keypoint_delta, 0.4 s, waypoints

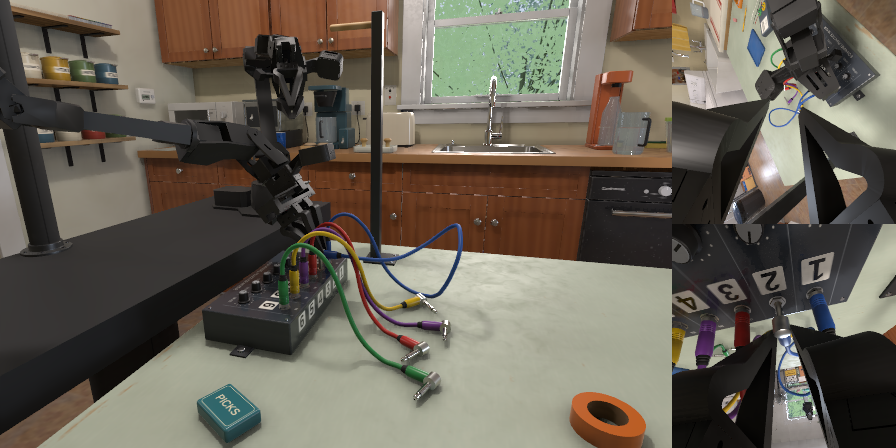R -29 207 616, 57 80 -17, 28 1 96, 14. L -77 -13 742, 16 63 -76, -5 78 63, 28. Camera 295, 0 27 96, 100 2 0

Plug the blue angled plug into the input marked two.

R500503500503501509498501491 L500499499500500500500500500
